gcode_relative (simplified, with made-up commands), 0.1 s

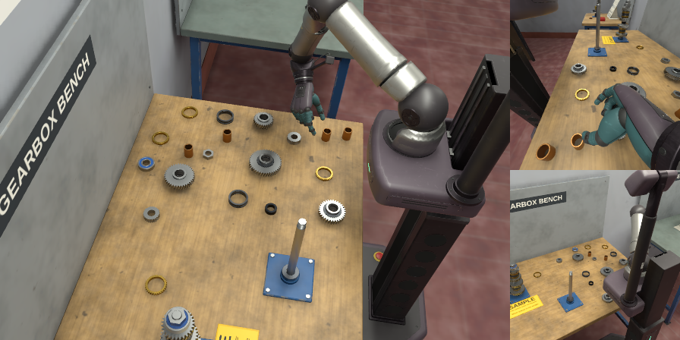R 279 -236 93, -54 18 -82, 32 95 0, 41, tips 15 8 124, 15 85 126, 7 44 75, -10 40 67, -21 39 59. Base. Camera 389 967 1236, 4 -65 -76, -99 -14 6

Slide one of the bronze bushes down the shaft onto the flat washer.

G91 G1 X-3.0 Y-5.5 Z-4.4 A0.1 B0.1 C0.3 S41.3
